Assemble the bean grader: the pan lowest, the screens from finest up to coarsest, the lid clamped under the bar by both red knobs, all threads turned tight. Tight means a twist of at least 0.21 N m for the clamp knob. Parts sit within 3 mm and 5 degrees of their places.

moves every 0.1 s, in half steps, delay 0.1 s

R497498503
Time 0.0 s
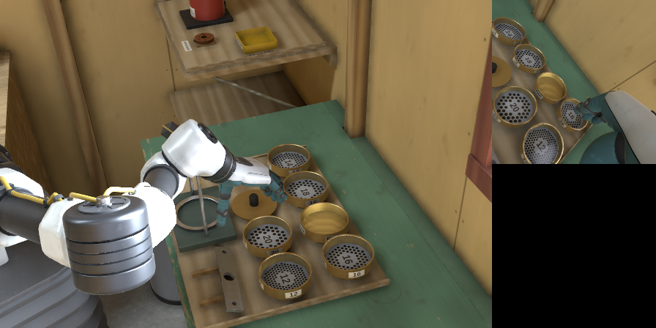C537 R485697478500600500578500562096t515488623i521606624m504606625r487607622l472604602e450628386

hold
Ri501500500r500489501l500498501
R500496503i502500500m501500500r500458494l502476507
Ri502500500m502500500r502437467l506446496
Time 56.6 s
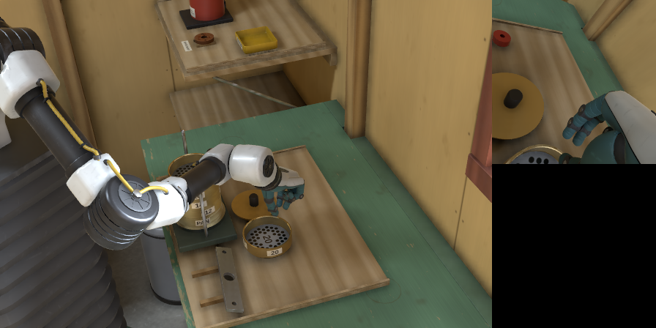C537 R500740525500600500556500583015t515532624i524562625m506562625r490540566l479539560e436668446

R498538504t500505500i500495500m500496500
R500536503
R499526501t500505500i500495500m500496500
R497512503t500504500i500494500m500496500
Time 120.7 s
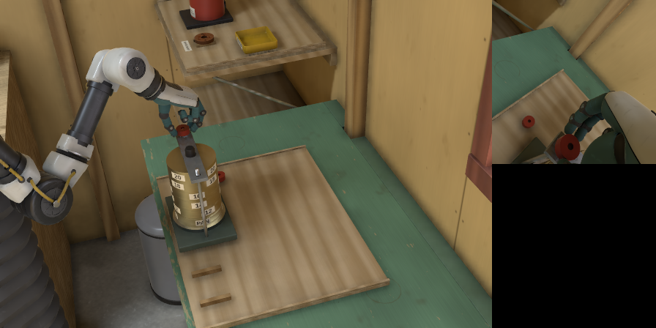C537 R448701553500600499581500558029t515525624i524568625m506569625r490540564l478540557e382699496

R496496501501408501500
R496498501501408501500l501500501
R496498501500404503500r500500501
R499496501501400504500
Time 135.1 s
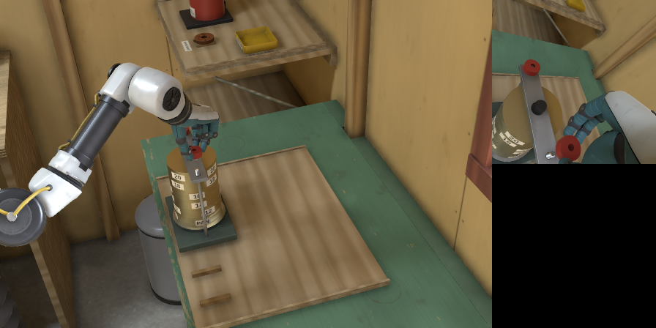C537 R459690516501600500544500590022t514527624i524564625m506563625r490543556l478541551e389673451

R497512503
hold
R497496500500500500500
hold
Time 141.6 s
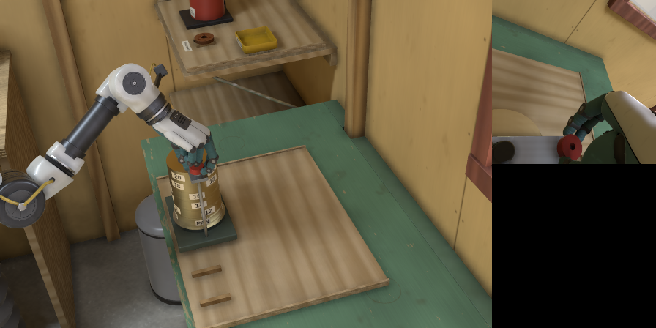C537 R458700516500600501593500464021t514528624i524564625m506566625r490541557l478541552e374689487

R496496498497578500500t500501500i500499500m500499500r500499500l500499501
R496496498497550500500t500498500i500502500m500502500
R494496500499522501500t500498500i500503500m500503500
R494496500500506500500
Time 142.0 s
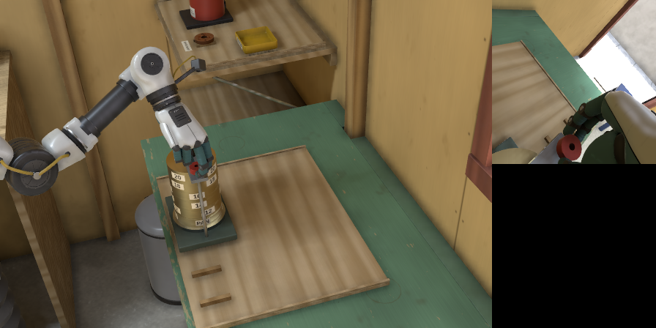C537 R458700516500600500557500418025t514526624i524565626m507566626r490541557l478541552e378682501

hold
Rm500501500
R499496501500488500500
R499496501500468500500
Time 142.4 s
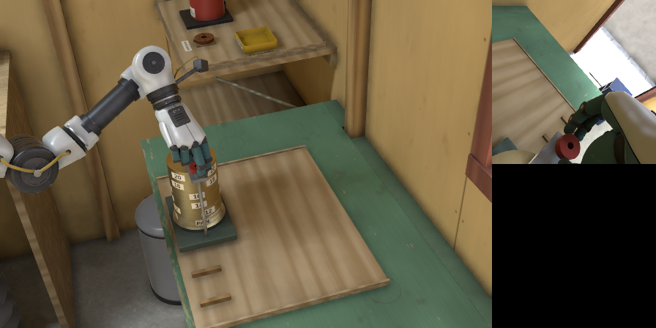C537 R458700516500600500555500417028t514525624i524568625m507569625r490541557l478541552e378682501

R497496500500442500500
R497498500501414501500i500501500r500500502l501500502
R497496500500396500500r500498503l501500503
R496496498501390499500r500499505
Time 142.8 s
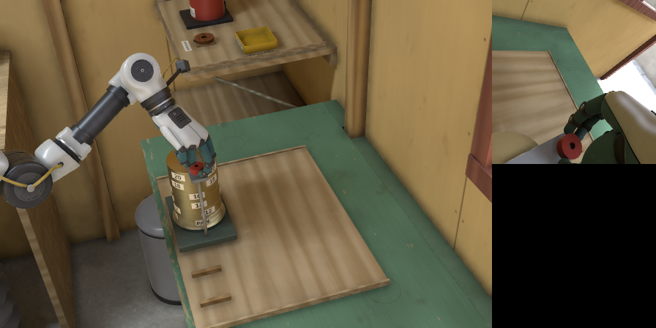C537 R458701516499600500585501447028t514525624i524568625m507569625r490541557l478541552e375687493

R497496500501390499500l500500503
R499496501500392500500l500500503
R497496503501396501500r500500502l500500502
R497494503501396501500r500500502l500500502
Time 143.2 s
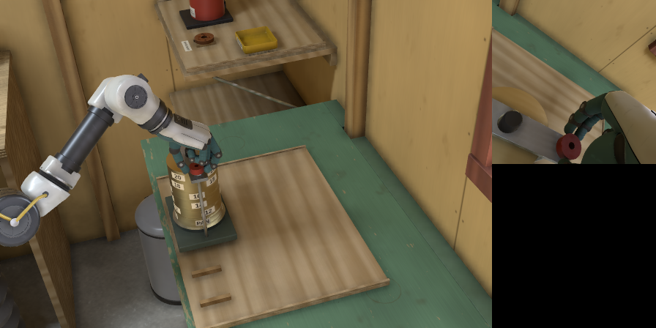C537 R458701516500600499596500526029t514525624i524569625m507569625r490540562l478540556e377689468

R496494501503396500500r500500502
R497496500503402500500r500500502
R500496500501404501500r500500502l501499501
R499494501501406501500l501499501
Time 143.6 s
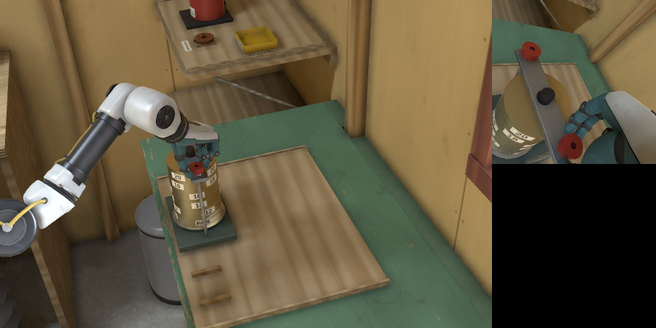C537 R458701516500600499550501587029t514525624i524569625m507569625r490540564l478540558e385678452

R499494501501406501500i500499500m500498500l501499501
R499496501501416501500t501504500i500495500m500495500
R499496501503432500500m500495500
R497496500500470500500t500501501i499495500m500497500
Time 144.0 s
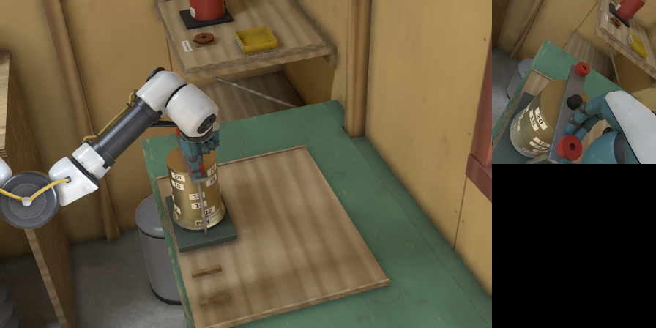C537 R458700516500600500484500599026t515526624i524567625m507567626r490540566l479539559e394670462

R497496500499518499500t499500500i499499500
R496496498499558499500t500509498i499496499m500496498r500501499l500500499
R496496498500582500500t501518495i499493498m499493497r500500497l500500497
R496496498500594500500t503521494i499491497m499490496
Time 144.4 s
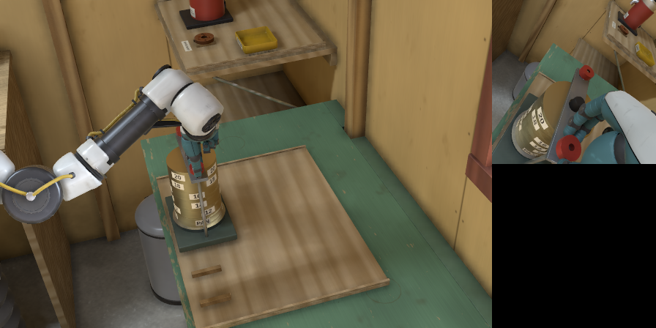C537 R458700516500600499490501599024t514526625i524565626m507565626r490540566l479539559e394671461

R497496500501596499500t503519494i499490497r500500497
R497496503501596499500t503519494i498488496m500488495r500500497l501501498
R497496503500600500500m500488496r500500497l501501498
R497496503499604499500i498489497r500500497l501501498
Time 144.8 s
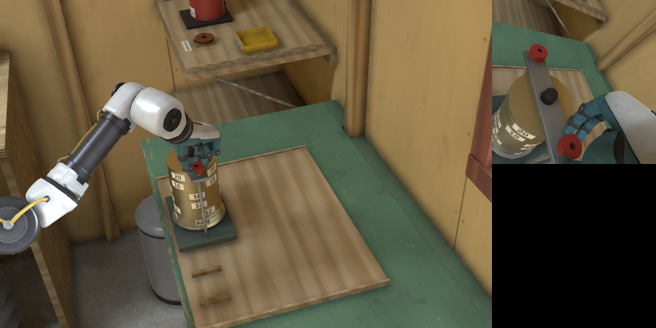C537 R458701516499600500565500576021t514529624i524565625m506565625r490540561l479540556e382681454

R497496500499604499500t503519494r500500497l500500498
R497496500499606499500
R497496500497608500500r500501498l500500498
R497496500499608501500
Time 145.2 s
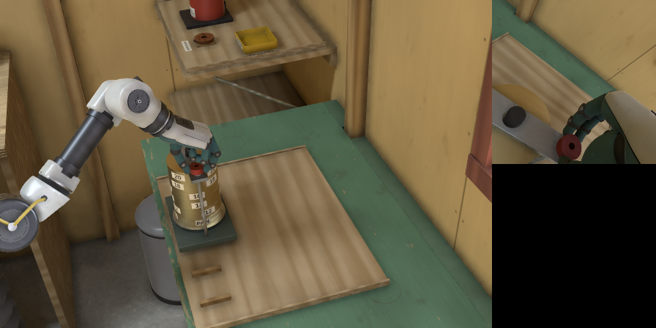C537 R458700516500600501599500517021t515528624i524564626m506565626r491540559l479540553e376689470

R497498500499610501500
R497496500497610500500t502517495i498491497m499491496l500501499
R496496501497590500500t501507498i499496499m500496499
R494496500499564501500t500499500i500501500m500501500l500500501
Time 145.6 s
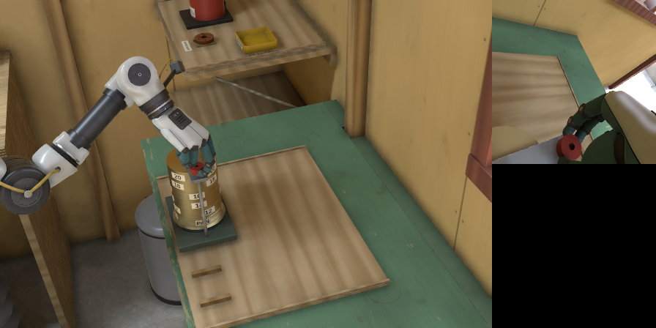C537 R458701516500600501579500439021t515528624i524564626m506564626r491541557l479541552e376686494

R496496498500520500500t500498500i500503500m500503500l500499501
R494496500500472500500t500497500i500504500m500504500
R494496500500430500500
R497496500500404500500t500499500
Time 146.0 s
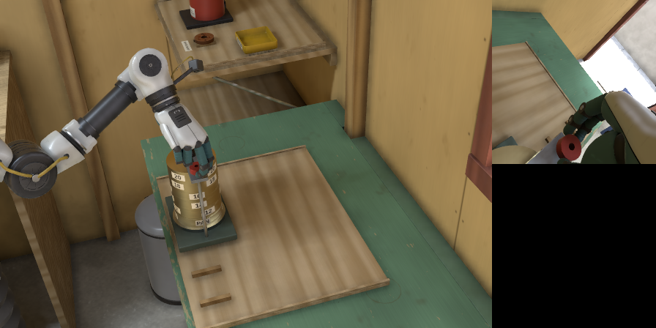C537 R458701516500600500567500426027t515525624i524567626m506567626r491541557l478540552e377684498

R499496499500392500500i500501500r500500502l500500502
R499496501500390500500t500501500r500499503
R499496501501392499500r500498503
R497496503501394499500r500500505l500500502
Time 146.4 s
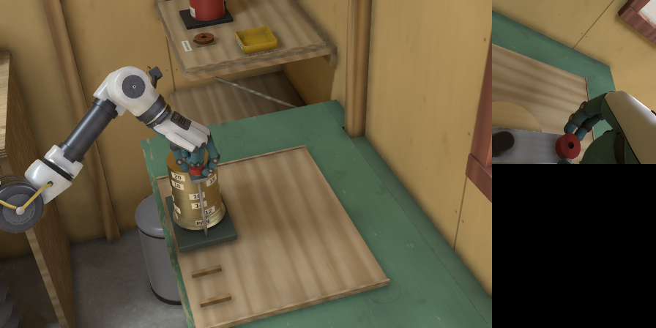C537 R458701516500600499600500494030t515524624i524569626m506569626r491540559l478540554e375690479

R497496503501394501500m500500499
R497494503501396501500r500500503
R496494501503396500500i499500500r499500502l500500502
R497496500503402500500
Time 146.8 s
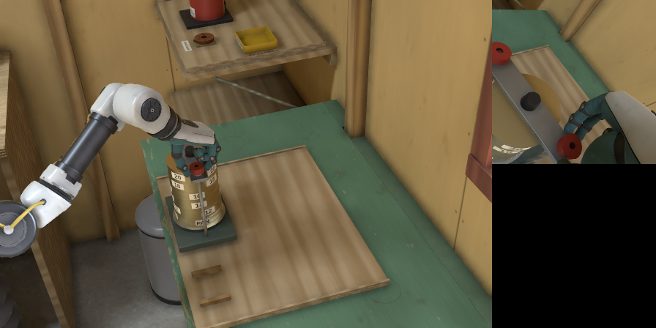C537 R458701516500600499574501567029t515525624i524569626m506569625r491540564l478540556e382682455

R499494501501406501500r500501501
R500494503501404501500r500500501l501500501
R500496503501406501500t500504500i500494500r500500501l501499502
R499496501501422501500
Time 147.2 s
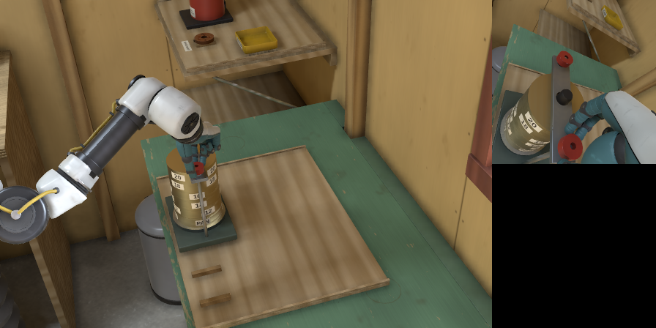C537 R458701516500600499509501600029t515525624i523569626m506569625r490540565l478540558e391673456

R497494500501444499500t500504500i500494499m500501500
R497494500501490499500i500498499m500499500
R497496500500536500500t500511497i499495498m500495499r500501498l500500499
R496496498499570499500t500519494i499492497m500492497r500500497l500500497
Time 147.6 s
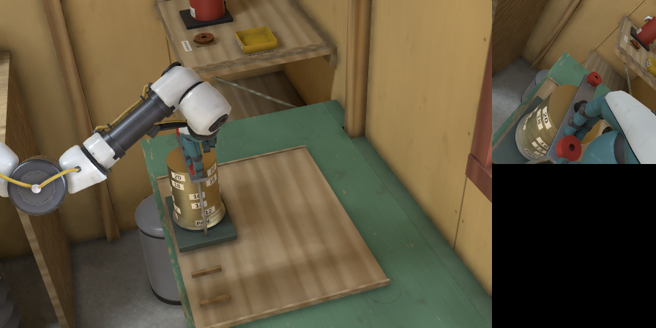C537 R458701516500600500472500596026t516526625i524565625m506570625r490540566l479539559e396669466

R497496500499588499500t502520493i499490497m500492497l501500497
R497496503500596500500i498488497r500500497
R497496503500594500500t503517495i498489497r500500497l501501498
R497496503501596499500l500500498
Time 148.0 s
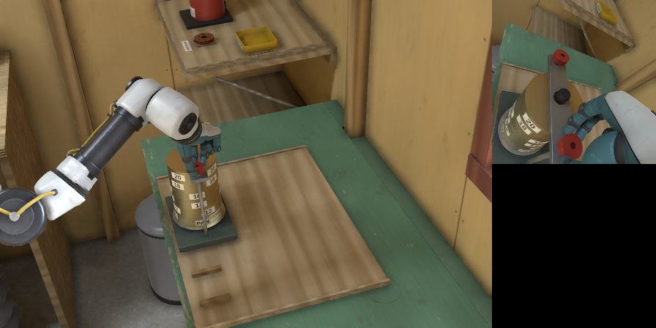C537 R458701516500600499532501595022t514529624i524565625m506567624r490540563l479539556e388675452

R499496501501600499500t503518495i498489497m499492498r500500497l500500498
R499496501500604500500l500500498
R499496501499606501500i498489497r500501497l500501498
R500496500497606500500
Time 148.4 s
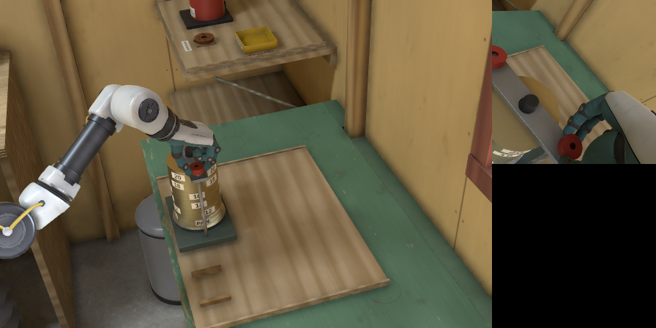C537 R458701516500600501588500547021t514529624i524565625m506566625r490540560l479540554e379686460

R499496499497610500500
R497496500499610501500t503519494m500494498r500501498l500501498
R497496500499610501500
R496496498497604500500t502511497i499494498m500497499r500501499l500500499
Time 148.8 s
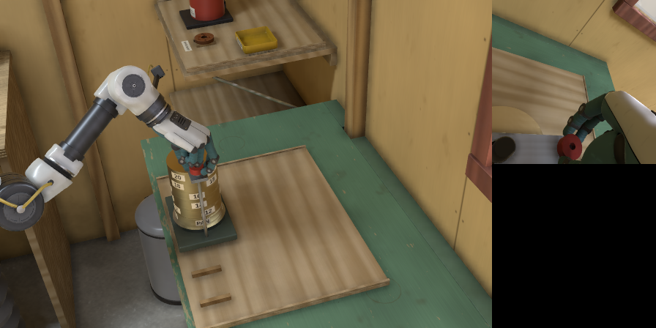C537 R458701516500600501595500468021t515529624i524564626m506566625r490541557l478541552e374690486

R496496498497582500500t500503500i500499500m500499500r500500501l500499501
R496496498499556501500t500499500i500502500m500502500
R496496498499528501500t500497500i500503500m500503500r500499501
R496496498
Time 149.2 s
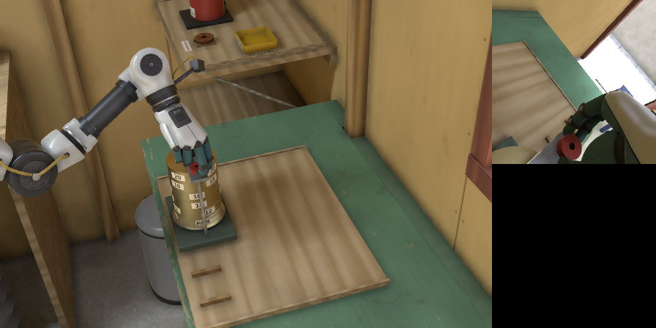C537 R458701516500600500558500419024t515527625i525566626m506567625r490541557l478540552e378682500

Rm500501500
Rm500499500
R499496501500494500500i500501500m500499500r500500502l501500502
R499496501500472500500i499501500l501499503
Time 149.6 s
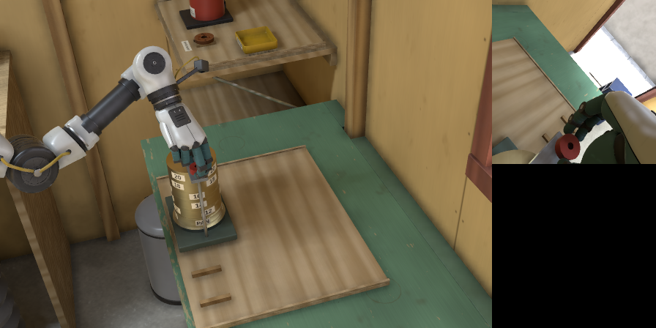C537 R458701516500600500555500417028t515525624i525568626m506569625r490541558l478540552e378682501

R497498500501446499500r500498503l501499503
R496496498501420499500m501501500r500498503l500499504
R496496498500400500500r500500502
R497496500500392500500r500500502l500500503
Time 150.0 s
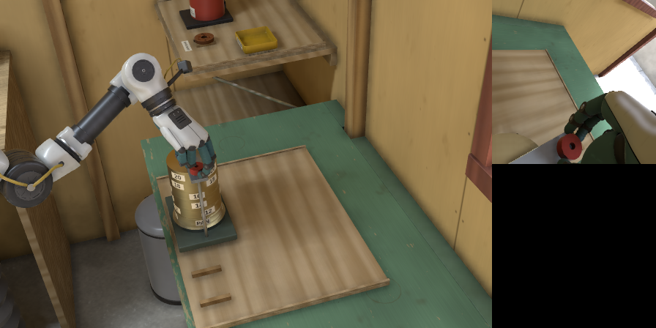C537 R458701516500600500583500444028t515525624i524569626m506568625r491539561l479539556e375687493

R499496501500392500500r500500502
R499496501501392499500l500500502
R497496503503394500500r500500502
R496496501501394501500
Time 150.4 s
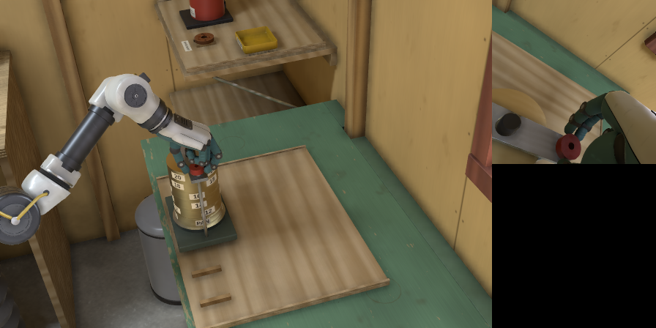C537 R459701516500600499598500522029t515525624i524569626m507569625r491539564l478539559e376689469

R496494501501398501500r500501501
R497496500501400501500
R499496501503404500500r499501501
R499494501503404500500
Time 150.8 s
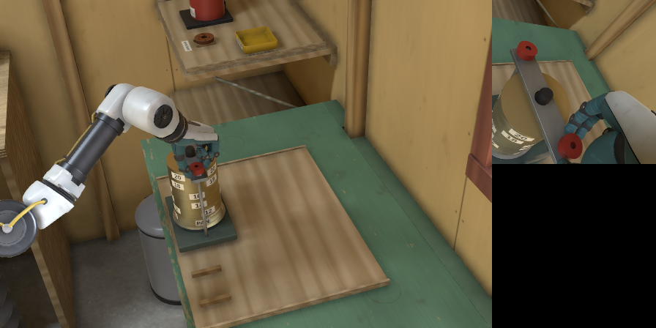C537 R458701516500600499554501584029t515525624i524569626m507569625r491540565l478539560e385678452

R500494500501406501500
R500496500501412501500t500505500i500494500
R499496501501428501500
R497496503500462500500i500494500
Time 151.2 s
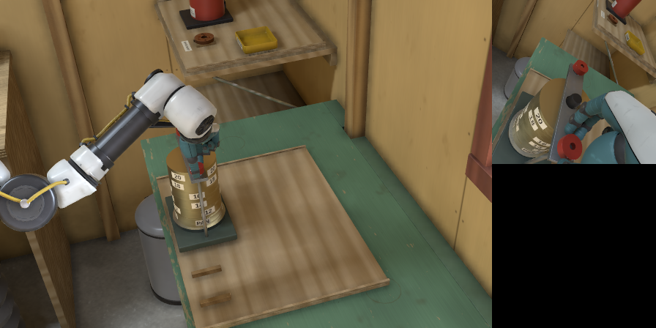C537 R458701516500600500486500599027t515526624i524568626m507569625r490540566l478539560e394670461

R496496501499508499500t500503499i500497499m500499500
R496496498499552499500t500512497i499495498m499495499r500500498l501500498
R497496497500578500500t501520494i499492497m499492498r500500497
R497496500500592500500t502521494i498490497m500492498l501501497
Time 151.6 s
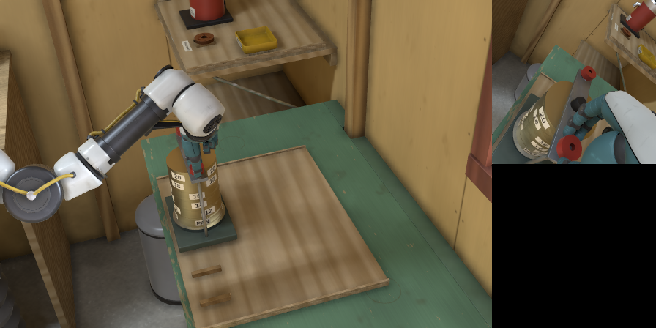C537 R458701516500600499487501599024t515527624i524565626m506568625r490540565l478539559e394671461

R497496503500594500500i498488497m500492497r500500497
R497496503501596499500t503518495r500500497l501501497
R497496503501598499500t503519494m500491497
R499496501500602500500t504519494m500492497r500500497l500500498
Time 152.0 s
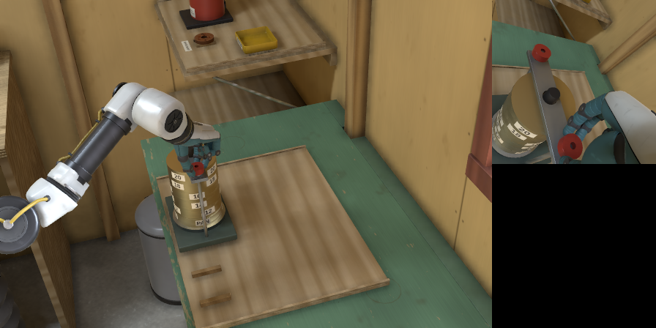C537 R458701516500600500555500584021t514529624i524565626m506567625r490540562l479540556e385678451

R500496500497604500500l500500498
R500496500497606500500r500501497l500500498
R500496500497606500500
R499496499499608501500r500501498l500501498
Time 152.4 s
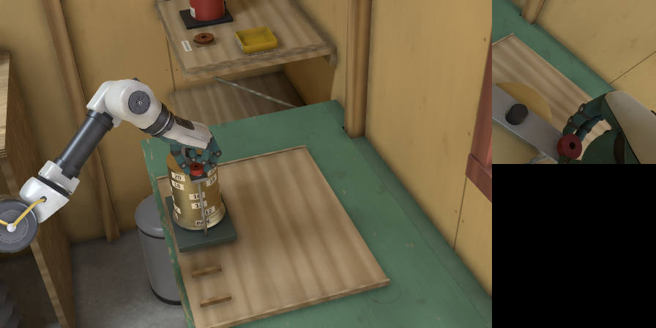C537 R458701516500600501598500521021t515529624i525565626m506566625r490540559l479540553e376689469

R499496499499610501500
R499496499497610500500t502516495i498490497m500494498r500501499
R497496500497596500500t501508498i499495499m500498499
R496496498497574500500t500501500i500501500m500501500r500500501l500499501
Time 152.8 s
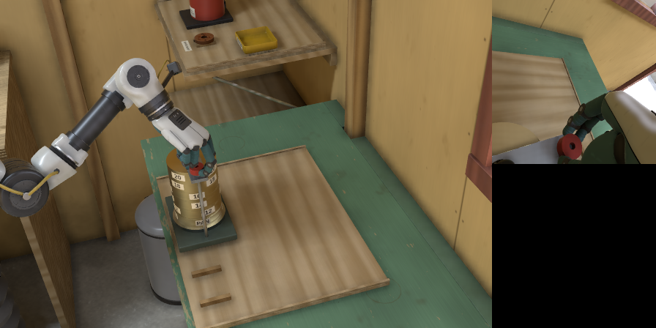C537 R458701516500600501582501443022t515529624i524565626m506566624r490541557l478541551e375687493

R496496498497530500500t500498500i500503500m500502500
R496496498500480500500t500497500i500504500m500504500
R496496498500438500500m500503500
R496496498500408500500m500501500
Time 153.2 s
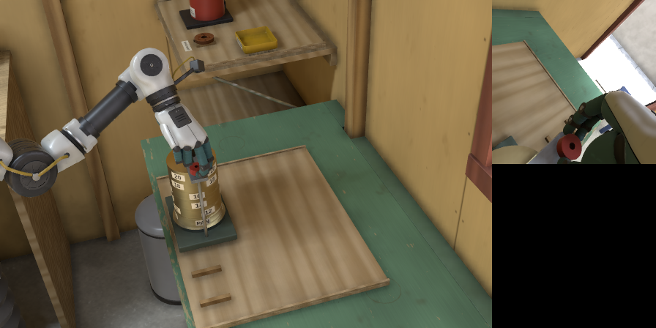C537 R458701516500600500565500424027t515526625i525568626m507569625r490541558l478540552e377684499

R497496500500396500500m500497500
R499496501500390500500i500501500m500498501r500500502l501499502
R499496501501390499500i499501500l501498503
R497496503503394500500i499500499r500499505l501499505
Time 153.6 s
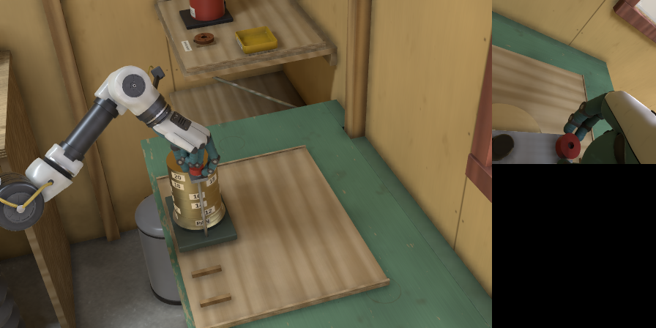C537 R458701516500600499599500490029t515525625i525569626m507568625r490541558l478540553e374690480

R497496503501394501500
R497496503501394501500m500501500
R496494501503398500500r500500502l500500502
R496494501503402500500r500500502
